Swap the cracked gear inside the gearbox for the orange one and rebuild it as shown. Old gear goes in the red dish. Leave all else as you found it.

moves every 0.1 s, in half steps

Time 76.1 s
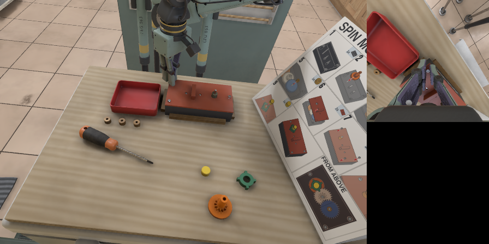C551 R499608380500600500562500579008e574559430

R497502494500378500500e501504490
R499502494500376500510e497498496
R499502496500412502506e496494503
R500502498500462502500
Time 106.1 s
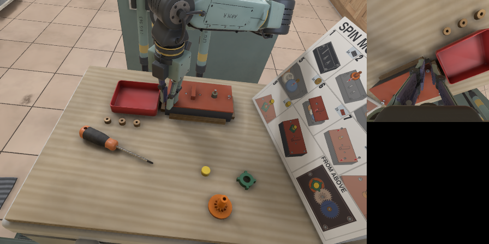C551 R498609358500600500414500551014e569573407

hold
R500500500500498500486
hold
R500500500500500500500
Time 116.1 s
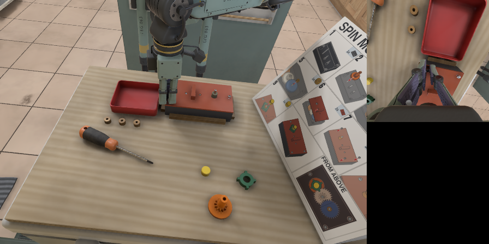C551 R497608359500600500486500599008e567556416

R500500500500500500508
hold
hold
hold
hold
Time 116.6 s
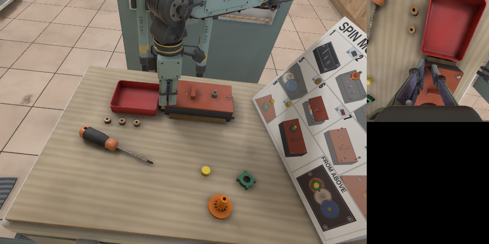C551 R497608359500600500486500599016e567556416

R502488502500516500510
R506474503500538500500
R517470508500562500500
R528472512500584500500
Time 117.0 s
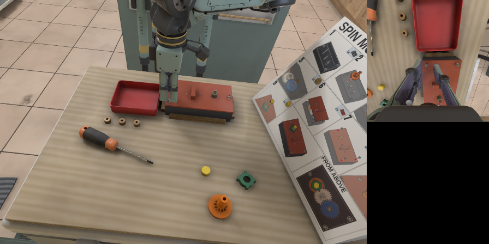C551 R499603361500600500520500598026e568558416

R534478516500594500500
R537484517500594500500e522530517
R539490519500594500500e520518528
R539494519500594500500e519510534
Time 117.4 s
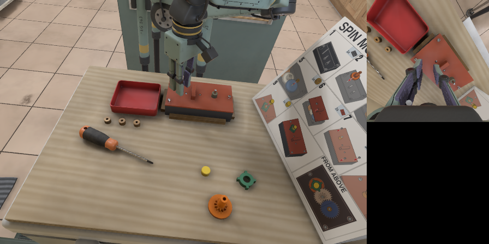C551 R507600364500600499578501563026e573565420

R539498519500594500500e516500540
R535502518500586498500e512490543
R528508514500572498500e509494535
R521514509502560500500e511510521
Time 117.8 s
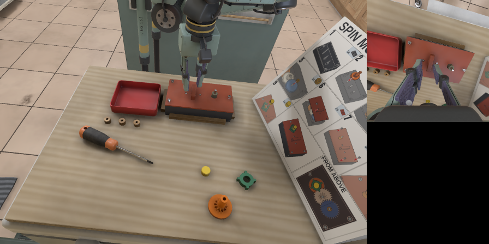C551 R514601368500600500600500509026e576565428

R511514505502542500500e506504513
R504510501500526500500e500488514
R500504502500512500500e498484512
hold
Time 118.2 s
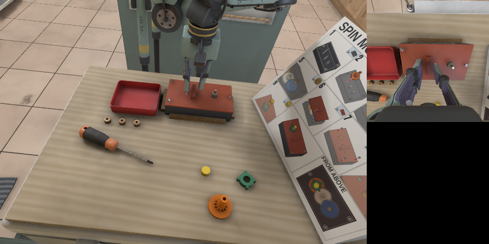C551 R515602368500600500600500492026e577564431

hold
hold
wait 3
R500512498
R499524496
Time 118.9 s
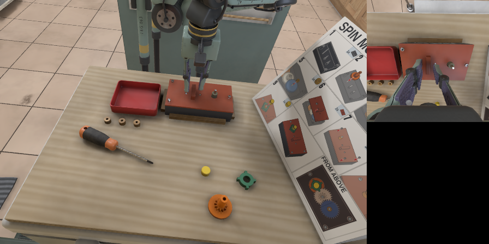C551 R515603368500600500600500492026e577564431

R500528498500502500500
R500522500
R502512500
hold
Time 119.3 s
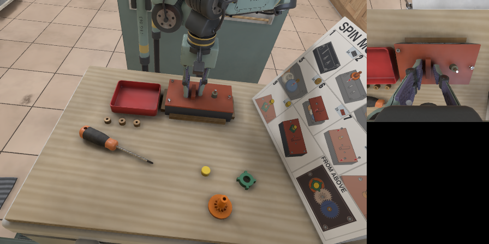C551 R515608368500600500600500491026e577566431

R500502500
R498500500500500500474
hold
R500500500
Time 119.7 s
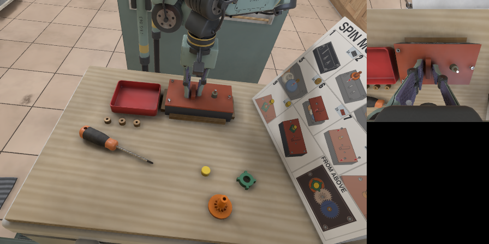C551 R515608368500600500600500491018e577566430

hold
hold
hold
hold
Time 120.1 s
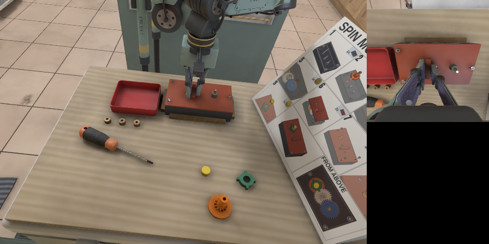C551 R515608368500600500600500491012e577566431

hold
hold
hold
R500498500
R500494500
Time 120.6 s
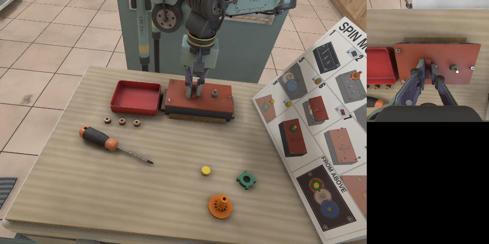C551 R515608368500600500600500491011e577566431

R500492500
hold
hold
hold
R500476500
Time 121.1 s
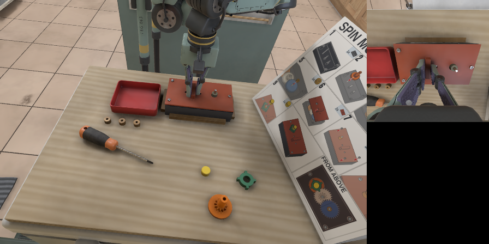C551 R515607368500600500600500491011e577566431

R502454498
R502442488
R504448469
R506472437
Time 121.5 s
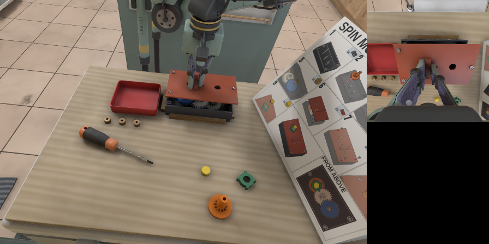C551 R516596365500600500600500491011e575561428

R510498408
R512522397
R512538397
R512556408
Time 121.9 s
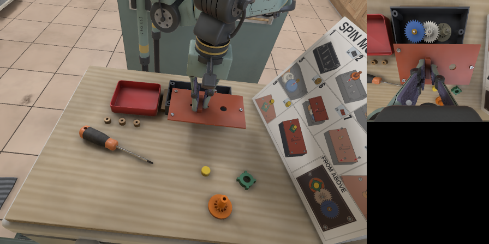C551 R518600344499600501600501491011e569562414

R510566422
R507568449
R504564471
R503550490
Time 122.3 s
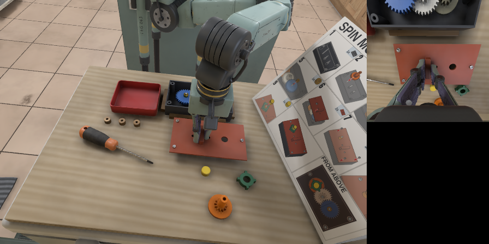C551 R520613332500600501600500492011e568569407

R500534498498500498516
R500516500
hold
hold
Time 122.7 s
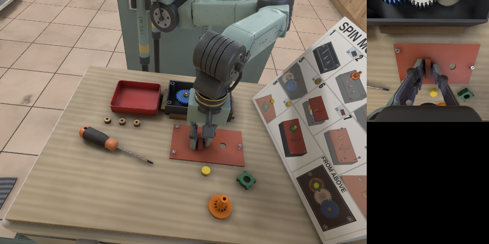C551 R520618332501600500600499492027e568570407

hold
hold
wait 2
R498482502500506500497
R497462506500518500500
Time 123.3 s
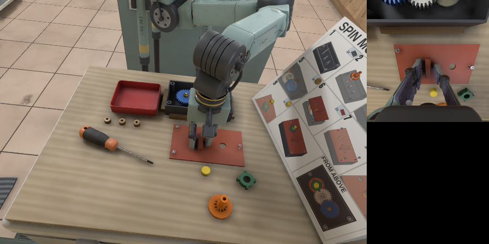C551 R520616332500600500599500490028e568570407

R493450525500544500500
R488452548500570500500
R484462565500582500500
R481472571502586500500e518486540
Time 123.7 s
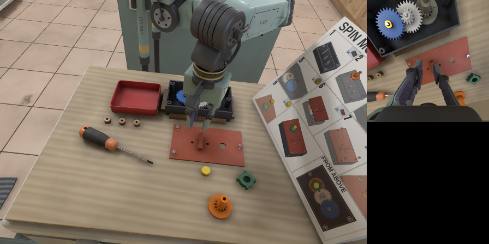C551 R517607341500600499586499449025e570568411

R480482577502588500500e517492538
R480488579502588500500e518492542
R480494575502584502500e516494540
R481498571502580500500e515500534
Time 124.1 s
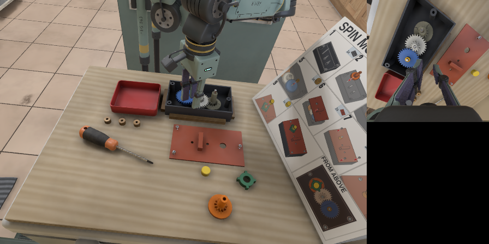C551 R513604357500600499539499408025e574566420

R484506561502568500500e512498533
R486512548502556500500e510498527
R492514531502540502500e508508515
R496514517502526502500
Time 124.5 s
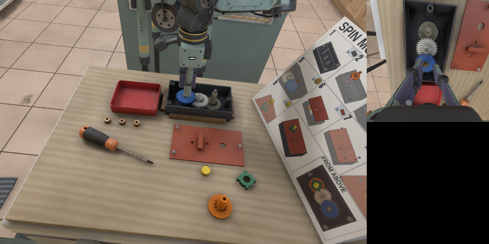C551 R510606367500600499498499400025e576567426

R499510506
hold
R498500500500500500500
hold
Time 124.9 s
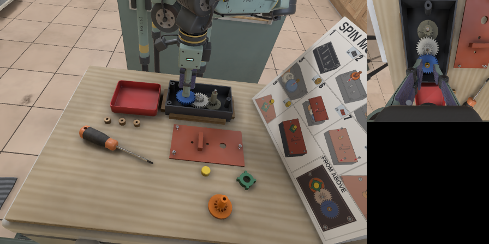C551 R510607368500600500492500400025e576568426

R500500500
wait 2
R500510500
R500520500
R500524502
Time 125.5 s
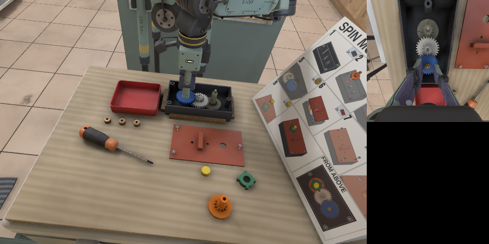C551 R510609368500600500492500400025e577569426

R500520500
hold
hold
hold
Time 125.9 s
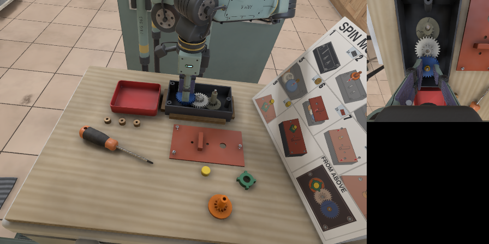C551 R510611368500600500492500400025e577570426

R500500502502500500485
hold
hold
hold
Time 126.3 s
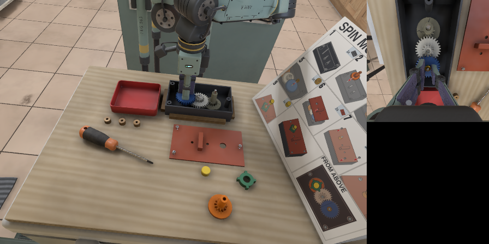C551 R510612369500600500492500400012e577570426

hold
R500500500500500500496
hold
hold
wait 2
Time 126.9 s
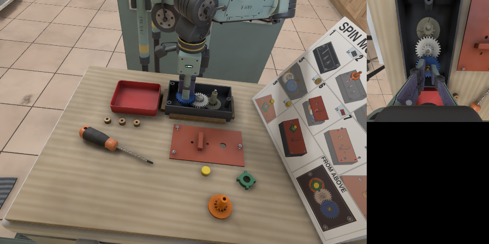C551 R510612369500600500492500400012e577570425

R500478500
R494458501
R468450502
R438458504
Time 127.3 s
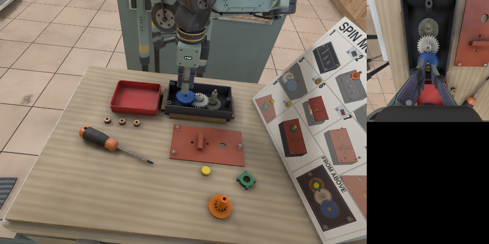C551 R508605369500600500493500400012e575566424

R414470506
R400484509
R396494510
R392500510e444478429
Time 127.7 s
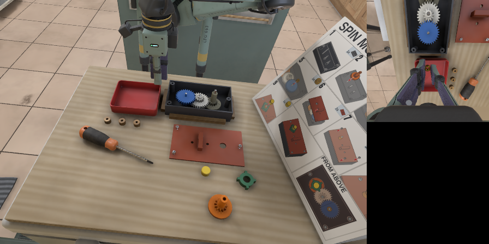C551 R488600370501600500492501400012e565557412

R394504510e441494421
R394510510e436510414
R394518510e430516413
R400528507
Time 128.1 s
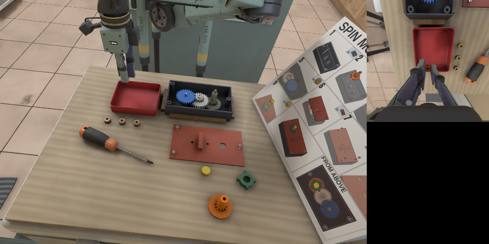C551 R465602373501600501492501400012e551557394

R408540508e430518433
R424550506e441536439
R452558504e464540456
R482556500
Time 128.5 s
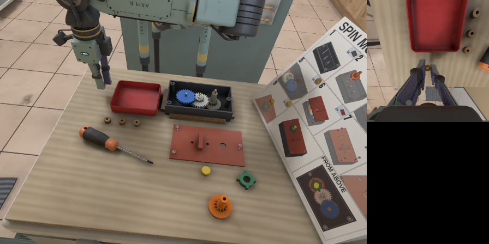C551 R450611374501600501492501400012e538562382

R498544500
R500530500498500502515
R500514500
R500504500500500500500
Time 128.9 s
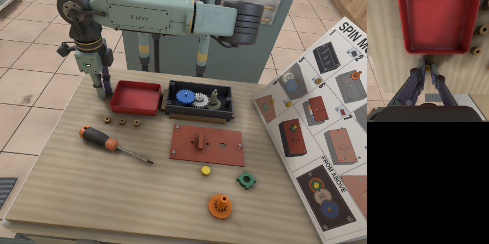C551 R449619374500600500492500400015e539565381

hold
hold
hold
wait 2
R500476500
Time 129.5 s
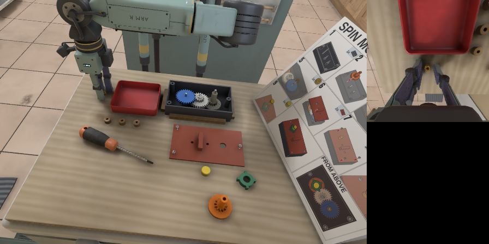C551 R449619374500600500492500400027e539565381

R502452500500500500540
R516440498
R536442497500498500500
R568454495500496500500
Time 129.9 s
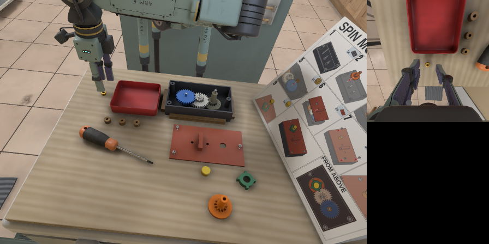C551 R451609374500600500492500400038e541561384

R596462491500496500500
R610474489502496500500
R614484489502494498500
R616492490500494498500e577516578
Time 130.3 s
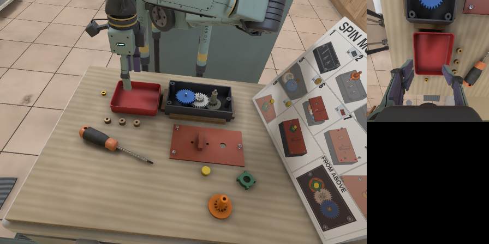C551 R471602372499600500496500400067e558565396

R616496490500496498500e571504589
R614502491500496498500e562494599
R610510489502494498500e553496596
R596516491e542510575
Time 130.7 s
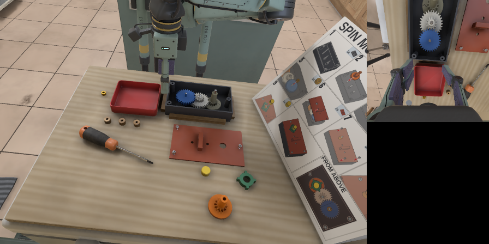C551 R498602370500600500500500400067e572566416

R578520492500496500500e531508562
R550524495e516498546
R524522499500498498500e506490527
R510514499e502492514
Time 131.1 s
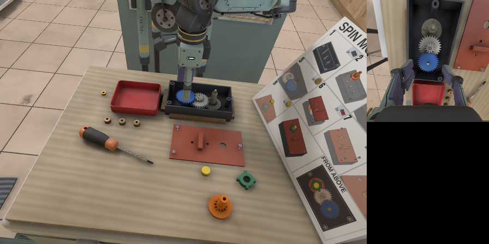C551 R510607369499600500502500400067e576566426

hold
hold
hold
hold
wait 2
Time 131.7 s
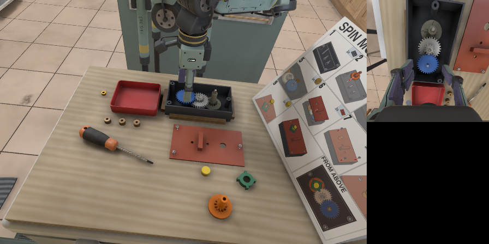C551 R510607368500600500502500400067e576566427

R500514500
R500528500
R500532500
R500526500
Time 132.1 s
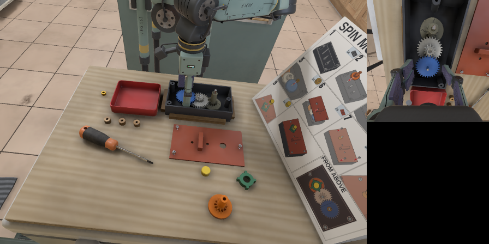C551 R510612368500600500502500400067e577568427

R500516500
hold
hold
R500500502500500500488
hold
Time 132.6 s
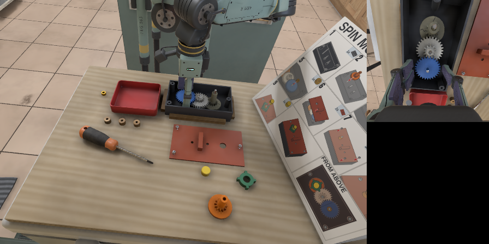C551 R510614369500600500502500400067e577569427

R500500500
hold
hold
hold
R500500500500500500495
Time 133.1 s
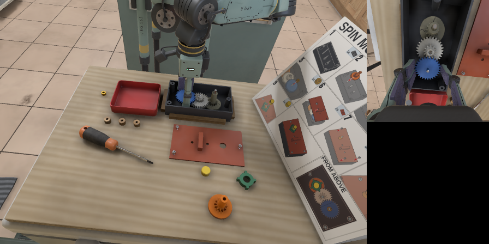C551 R510614369500600500502500400058e577569427

hold
hold
hold
hold
R500478500
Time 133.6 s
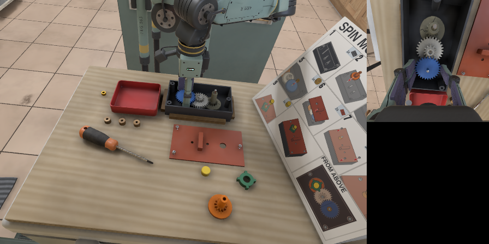C551 R510614369500600500502500400058e577569427

R499456496
R500448482
R496454458
R492468428
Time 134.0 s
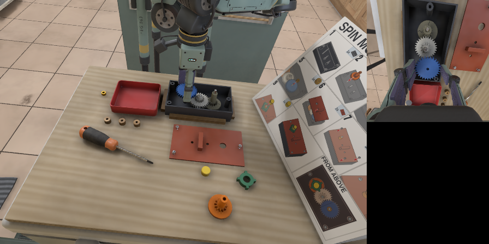C551 R510604364500600500502500400058e575565424

R489482405
R490496394
R491502390
R492510392
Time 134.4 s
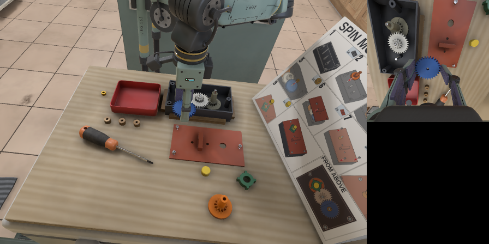C551 R508602343500600502502502400058e566563408

R490516394
R490522394
R490528394
R491536402
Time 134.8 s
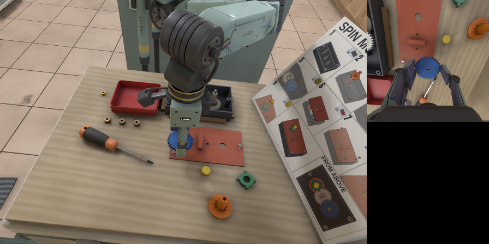C551 R506606321500600501502501400058e555566393

R492542410
R495548432
R496550454
R499542478
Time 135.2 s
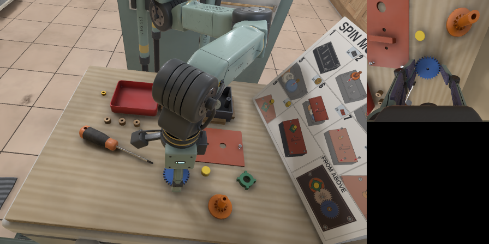C551 R504615306500600501502501400058e547571384

R501530492498500500510
R500516500
hold
hold
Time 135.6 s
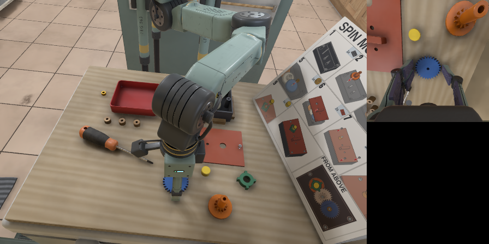C551 R504619305500600500502500400069e547573383

hold
hold
R501478504500500500460
R504454512500500500460
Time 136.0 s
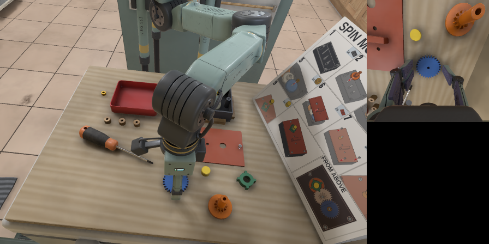C551 R504617306500600500502500400067e547572384

R511438537500502500460
R517438564500504500462
R521444584500504500500
R524450592500504500500
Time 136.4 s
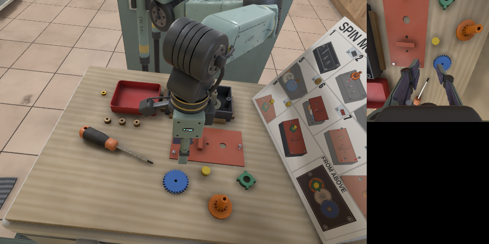C551 R508604320500600499500499400036e554566392

R525456598502504500500
R526460599502506500500
R526468599502506500500
R526474601
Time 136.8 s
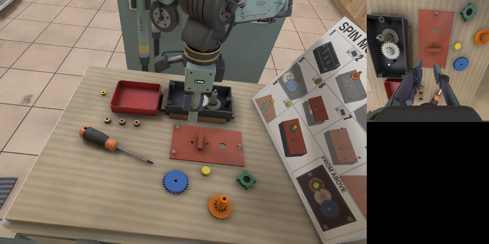C551 R513597338500600498497498400027e565562408

R526480603504504501500
R526490601504506501500
R525508597
R522526590502504500500
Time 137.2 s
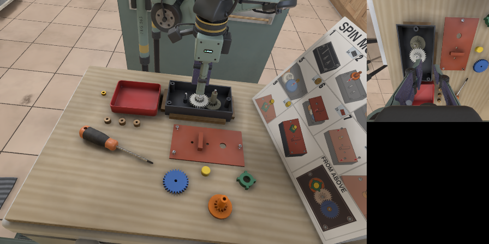C551 R519596361500600499494499400027e574563425

R514544559502504500500e527526551
R508556529e518526528
R503548510e508512515
R501530504e501500510
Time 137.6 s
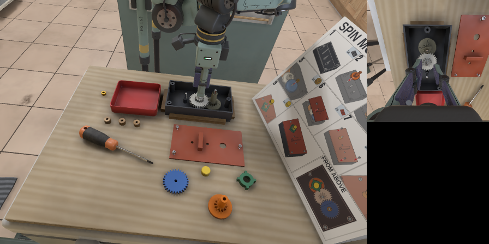C551 R520605367500600500492500400027e578567432

R498516502e499494506
R500506500
hold
hold
hold
